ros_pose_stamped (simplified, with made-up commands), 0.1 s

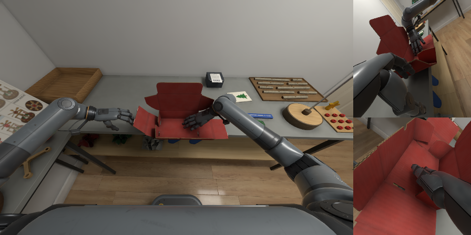R 512 -145 783, -3 -10 -99, 11 99 -10, 29, tips 59 103 74, 33 142 97, 6 154 100, -22 144 97. L 466 270 874, 10 -29 -95, -30 90 -30, 70, tips 17 -4 123, 27 -90 125, 6 -90 124, -16 -90 121. Base. Head 0 52. Camera 121 2 1370, 62 0 -78, 0 -100 0
right_pose: {position: {x: 0.5117, y: -0.1453, z: 0.7828}, orientation: {x: -0.056, y: -0.997, z: 0.050, w: 0.011}}
right_gripper: {position: 0.0287}
right_thumb: {thumb_x: 0.0587, thumb_y: 0.1029, thumb_z: 0.0743}
right_index: {index_x: 0.0333, index_y: 0.1423, index_z: 0.0968}
right_middle: {middle_x: 0.0056, middle_y: 0.1538, middle_z: 0.1003}
right_ring: {ring_x: -0.0219, ring_y: 0.1441, ring_z: 0.0966}
left_pose: {position: {x: 0.4664, y: 0.2704, z: 0.8745}, orientation: {x: -0.159, y: 0.975, z: -0.151, w: 0.026}}
left_gripper: {position: 0.0699}
left_thumb: {thumb_x: 0.0168, thumb_y: -0.0035, thumb_z: 0.1235}
left_index: {index_x: 0.0275, index_y: -0.0898, index_z: 0.1249}
left_middle: {middle_x: 0.0056, middle_y: -0.0901, middle_z: 0.1244}
left_ring: {ring_x: -0.0165, ring_y: -0.0903, ring_z: 0.1208}
base: {forward: 0.0000, left: 0.0000, turn_left: 0.000}
head: {pan: 0.000, tilt: 0.899}

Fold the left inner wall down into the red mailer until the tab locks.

right_pose: {position: {x: 0.5098, y: -0.1509, z: 0.7669}, orientation: {x: -0.059, y: -0.995, z: 0.065, w: 0.037}}
right_gripper: {position: 0.0271}
right_thumb: {thumb_x: 0.0584, thumb_y: 0.1030, thumb_z: 0.0743}
right_index: {index_x: 0.0333, index_y: 0.1424, index_z: 0.0967}
right_middle: {middle_x: 0.0056, middle_y: 0.1506, middle_z: 0.1041}
right_ring: {ring_x: -0.0218, ring_y: 0.1442, ring_z: 0.0965}
left_pose: {position: {x: 0.4650, y: 0.2603, z: 0.8734}, orientation: {x: -0.174, y: 0.971, z: -0.159, w: 0.027}}
left_gripper: {position: 0.0704}
left_thumb: {thumb_x: 0.0169, thumb_y: -0.0034, thumb_z: 0.1235}
left_index: {index_x: 0.0274, index_y: -0.0900, index_z: 0.1249}
left_middle: {middle_x: 0.0056, middle_y: -0.0904, middle_z: 0.1244}
left_ring: {ring_x: -0.0168, ring_y: -0.0897, ring_z: 0.1208}
head: {pan: -0.001, tilt: 0.897}
